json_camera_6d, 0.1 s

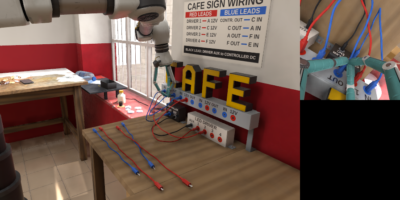R 79 -24 1072, 13 91 39, -59 -24 77, 0, tips 0 -10 198, 3 1 198, -3 3 196. Base. Camera 433, 0 -95 -30
{"arm": {"position": [0.079, -0.024, 1.072], "rotation": [-0.796, 0.331, -0.508, -0.591, -0.241, 0.770], "gripper": 0.000, "thumb": [0.000, -0.010, 0.198], "index": [0.003, 0.001, 0.198], "middle": [-0.003, 0.003, 0.196]}, "base": [0.000, 0.000, 0.000]}

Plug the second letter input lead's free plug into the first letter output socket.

{"arm": {"position": [0.091, -0.028, 1.078], "rotation": [-0.785, 0.390, -0.482, -0.591, -0.237, 0.771], "gripper": 0.051, "thumb": [0.000, 0.018, 0.185], "index": [-0.033, -0.019, 0.176], "middle": [0.028, -0.017, 0.178]}, "base": [0.000, 0.000, 0.000]}
